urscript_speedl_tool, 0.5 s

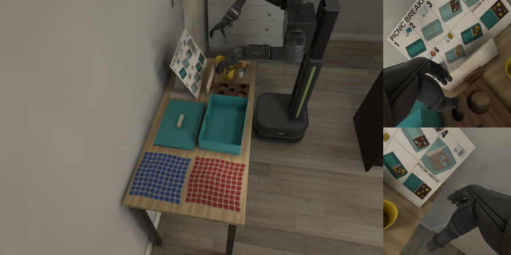R 109 1040 1658, 0 100 0, -98 0 20, 81, tips 13 -10 103, 18 89 104, 3 90 105, -11 90 102, -24 88 86. L 117 1082 1318, -3 100 0, 98 3 -22, 33, tips 13 -16 104, 20 -61 106, 5 -62 105, -8 -34 56, -18 -33 50. Base. Camera 1229, -6 77 63, 100 7 0

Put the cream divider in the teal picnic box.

speedl(in_tool([0.000, 0.000, 0.000, 0.00, 0.00, 0.00]), a=5) # right
rq_move(0) # right
set_thumb([0.000, 0.000, 0.000]) # right
set_index([0.000, 0.000, 0.000]) # right
set_middle([0.000, 0.000, 0.000]) # right
set_ring([0.000, 0.000, 0.000]) # right
set_little([0.000, 0.000, 0.000]) # right
speedl(in_tool([0.057, -0.128, 0.040, 0.04, 0.01, 0.02]), a=5) # left
rq_move(154) # left
set_thumb([-0.001, 0.011, 0.003]) # left
set_index([0.000, -0.007, 0.002]) # left
set_middle([0.000, -0.005, 0.002]) # left
set_ring([0.000, 0.000, 0.002]) # left
set_little([0.000, 0.000, 0.000]) # left
set_base([0.000, 0.000, 0.000])
